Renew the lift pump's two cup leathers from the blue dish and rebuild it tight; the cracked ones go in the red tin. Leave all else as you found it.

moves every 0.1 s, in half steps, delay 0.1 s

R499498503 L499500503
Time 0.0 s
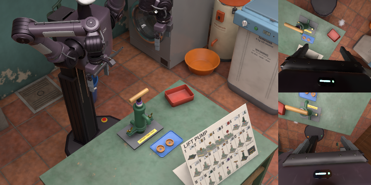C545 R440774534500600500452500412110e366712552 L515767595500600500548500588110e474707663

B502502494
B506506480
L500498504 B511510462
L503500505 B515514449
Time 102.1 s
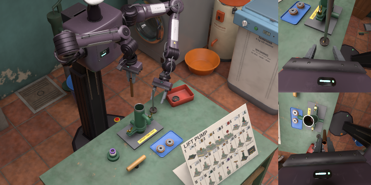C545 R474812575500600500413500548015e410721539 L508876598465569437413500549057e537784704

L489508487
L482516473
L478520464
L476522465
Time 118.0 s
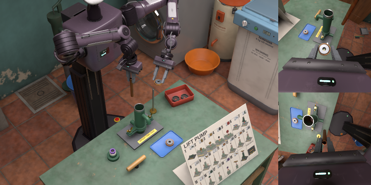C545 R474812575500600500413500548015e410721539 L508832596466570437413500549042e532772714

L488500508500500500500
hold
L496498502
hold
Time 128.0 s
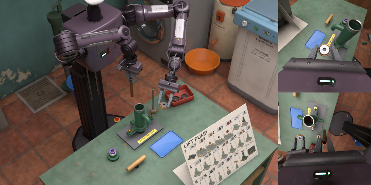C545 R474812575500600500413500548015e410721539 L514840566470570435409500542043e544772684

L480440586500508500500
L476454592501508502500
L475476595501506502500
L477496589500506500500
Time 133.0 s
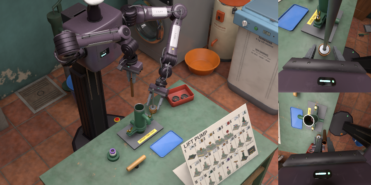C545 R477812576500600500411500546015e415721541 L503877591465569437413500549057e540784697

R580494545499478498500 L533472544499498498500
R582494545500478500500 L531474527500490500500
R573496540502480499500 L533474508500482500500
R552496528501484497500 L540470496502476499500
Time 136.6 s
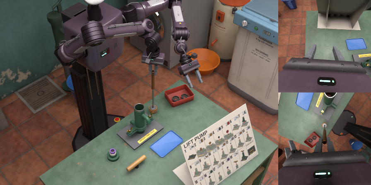C545 R503814590500600500403500524015e437723556 L562837591538570440415500447057e536773708

R496506500
R496502502
hold
hold
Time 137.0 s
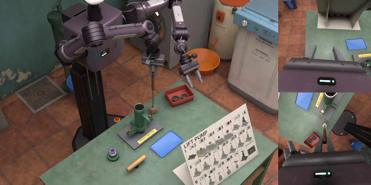C545 R503816590500600500403500524015e437723556 L562837591538570440415500447057e536773708

hold
R496520500
R496544500
R497564499e524526495
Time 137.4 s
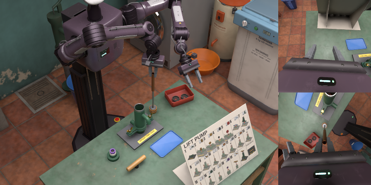C545 R503821590500600500403500524015e439725555 L562837591538570440415500447057e536773708

R497576499501500497500
R496582500
R496582500
R496576500
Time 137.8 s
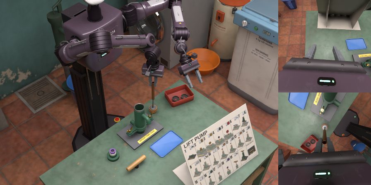C545 R503839590500600500403500524015e445733553 L562837591538570440415500447057e536773708

R497564499
R498546501
R496528502
R497514499
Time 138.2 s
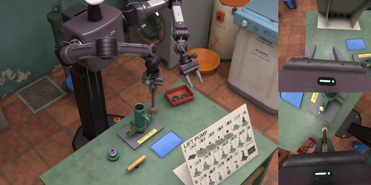C545 R503850590501600500403501524015e450740553 L562837591538570440415500447057e536773708

R496506500500500500517
R496502502
hold
R497500499
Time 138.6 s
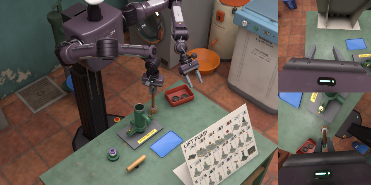C545 R503851590500600500403500524015e450740553 L562837591538570440415500447057e536773708

hold
hold
hold
hold
hold
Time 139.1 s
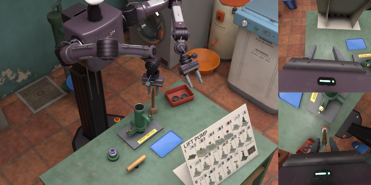C545 R503851590500600500403500524032e450740553 L562837591538570440415500447057e536773708

hold
R496484502
R498472501
R497472499
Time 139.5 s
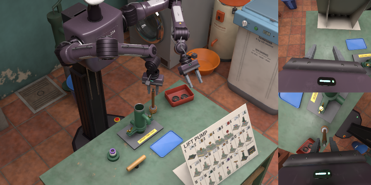C545 R503848590500600500403500524032e449739553 L562837591538570440415500447057e536773708

R496480500
R497486499
R497492499
hold
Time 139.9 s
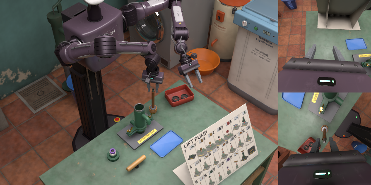C545 R503845590500600500403500524032e448737553 L562837591538570440415500447057e536773708

hold
R497498499500500500468
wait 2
R496498502
hold
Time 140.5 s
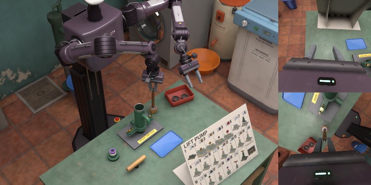C545 R503845590500600500403500524010e448737553 L562837591538570440415500447057e536773708

hold
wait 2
R497472499
R496444495
R490418485500504500500
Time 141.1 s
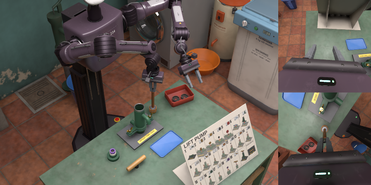C545 R503842590500600500403500524009e446734553 L562837591538570440415500447057e536773708

R483400475500508500500
R481394469500510500500
R479396466500510500500e444452499
R479398466500510500500e444454503
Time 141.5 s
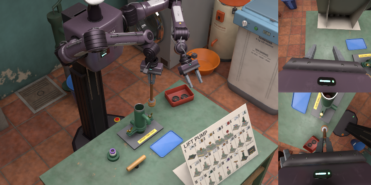C545 R499821584499600500405499530009e433723551 L562837591538570440415500447057e536773708

R481398465499510498500e447460506
R481398465499510498500e449464509
R476400460500512500500e451466513
R469414446500512500500e448472508
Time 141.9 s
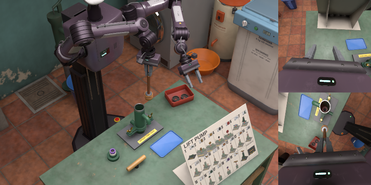C545 R495799576500600500407500537009e421715552 L562837591538570440415500447057e536773708

R461434430499512498500e446480500
R456466419500512500500e449492487
R457492421500512500500e458502478
R466504439500508500500e472506480
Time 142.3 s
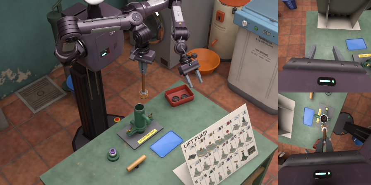C545 R487788561500600500411500546009e409713549 L562837591538570440415500447057e536773708

R477506462500504500500e485506487
R487504482e494504492
R492500493500502500500e498502496
R494498496e502500499
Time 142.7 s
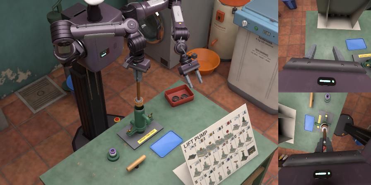C545 R483789553500600500413500549009e406714547 L562837591538570440415500447057e536773708

Re503500501
hold
hold
hold
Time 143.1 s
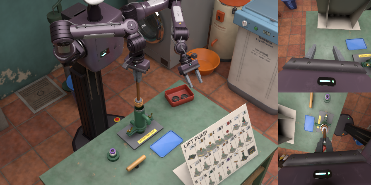C545 R483790552500600501413499549009e406714547 L562837591538570440415500447057e536773708

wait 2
R496512502
R497528504
R496534502
R497532499
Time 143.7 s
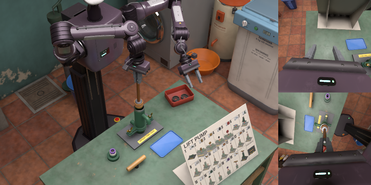C545 R483794553500600500413500549009e407716544 L562837591538570440415500447057e536773708

R496530500499500498500
R495532503
R496542502
R497554499
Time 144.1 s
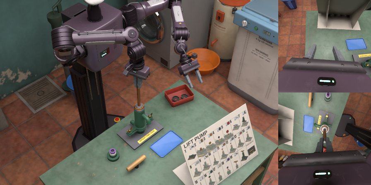C545 R483802553501600500413501549009e408719541 L562837591538570440415500447057e536773708

R497566499
R496574500
R496560500
R496540500e517514494
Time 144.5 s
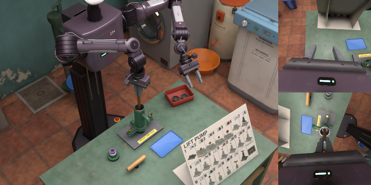C545 R483818553500600500413500549009e412725536 L562837591538570440415500447057e536773708

R496520502e513506498
R495510503500500500531e509504500
R496504502
hold
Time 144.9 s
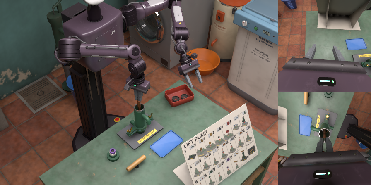C545 R483823553501600500413500549009e414726535 L562837591538570440415500447057e536773708

L497498499
hold
hold
R496500500
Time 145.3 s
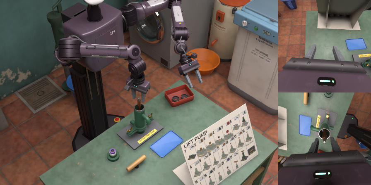C545 R483823553500600500413500549040e414726535 L562837591538570440415500447057e536773708

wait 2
R497476499
R496456500500500500540
R492458497500500500540
R488474490500502500540
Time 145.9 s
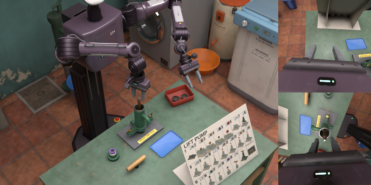C545 R483817553500600500413500549040e411724537 L562837591538570440415500447057e536773708

R481506478500504500540
R471536468500506500528
R459558458500508500500
R454570451500510500500e477552453
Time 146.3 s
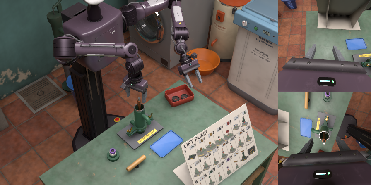C545 R479821547500600500415500552086e406727532 L562837591538570440415500447057e536773708

R451574450500510500500e474572442
R453574449500510500500e472568451
R453572449500510500500e469566459
R452572452500510500500e465564466
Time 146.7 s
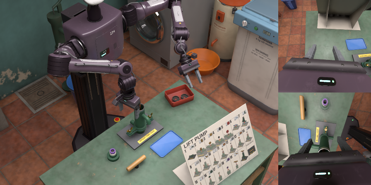C545 R469838536500600501419500559086e399742521 L562837591538570440415500447057e536773708

R454574451500512500500e464566471
R453574449497512499500e464562477
R453572449497510499500e464564482
R454570451500510500500e464564486
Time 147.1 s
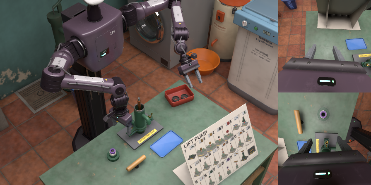C545 R459854524500600500424500566086e390756516 L562837591538570440415500447057e536773708

R457568454500510500500e469558491
R462560459500508500500e471548494
R473542471499506498500e481536498
R482526482497504499500e488522499
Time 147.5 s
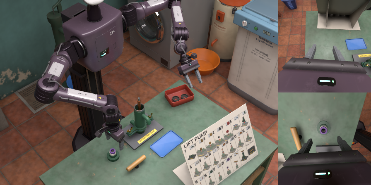C545 R450869514500600501429499571086e383767515 L562837591538570440415500447057e536773708

R491514491
R494508496
hold
hold
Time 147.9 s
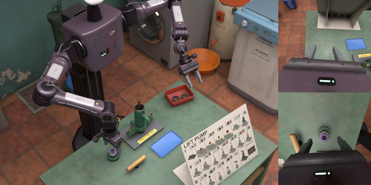C545 R448872512500600500430500571086e382769515 L562837591538570440415500447057e536773708

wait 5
R501498502
hold
hold
hold
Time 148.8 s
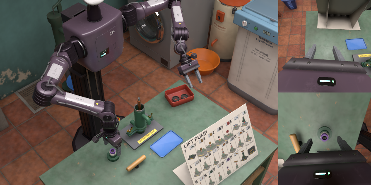C545 R448872512500600500430500571086e382769515 L562837591538570440415500447057e536773708

R498518501500502500500
R498538501e512530497
R498550501
R499552498502502499500
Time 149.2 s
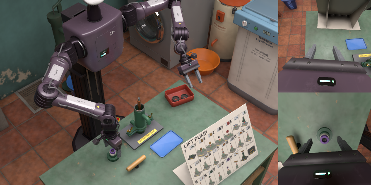C545 R448880512500600500431500572086e384773514 L562837591538570440415500447057e536773708

R500540500
R496524502500500500500
R498512501
R499506503
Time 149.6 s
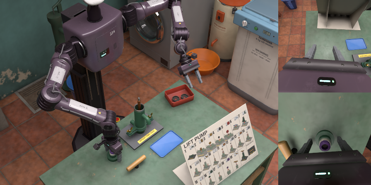C545 R448886512500600501431499572086e386776514 L562837591538570440415500447057e536773708

R499502503
R498500501
R498500501500500500463
hold
hold
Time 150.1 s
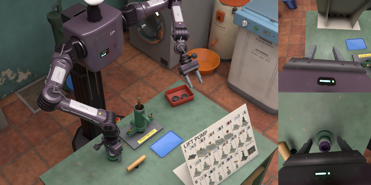C545 R448887512500600501431499572084e386776514 L562837591538570440415500447057e536773708

hold
hold
hold
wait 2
R501472502
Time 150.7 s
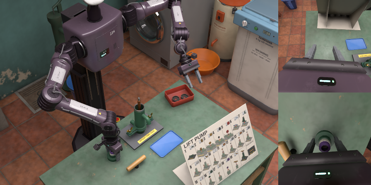C545 R448887512500600501431499572065e386776514 L562837591538570440415500447057e536773708

R503444505499498498500
R513420518499486498500
R524406531500474500500
R532402538500470500500e521458501
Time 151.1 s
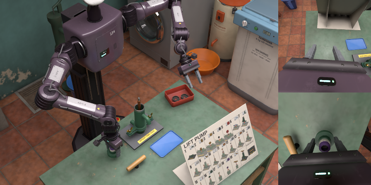C545 R450874515501600500426500567065e384771514 L562837591538570440415500447057e536773708

R535402541500468500500
R534404541498468501500e533450504
R535406543500468500500e537438508
R534404541500466500500e537424516
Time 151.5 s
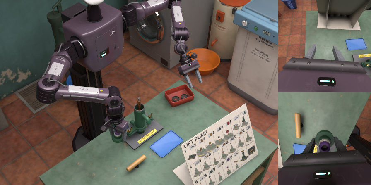C545 R458853523501600500412501547065e389759515 L562837591538570440415500447057e536773708

R534404541501466502500e539422521
R534404541501468502500e537424526
R534404541500468500500e533422535
R535406543500468500500e530418543
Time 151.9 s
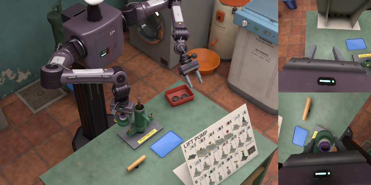C545 R466832532500600500403500523065e396741522 L562837591538570440415500447057e536773708

R535412543500468500500e531426545
R535430543500470500500e534448537
R535452543500472500500e536458533
R537472544502472499500e540462536
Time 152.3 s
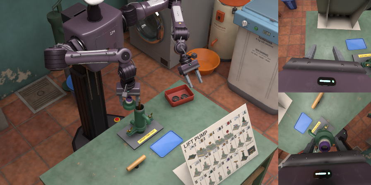C545 R474815542500600500400500500065e402728530 L562837591538570440415500447057e536773708

R537486544502474499500e544474530
R532498538500482500500
R524504531499488498500
R512506521499492498500
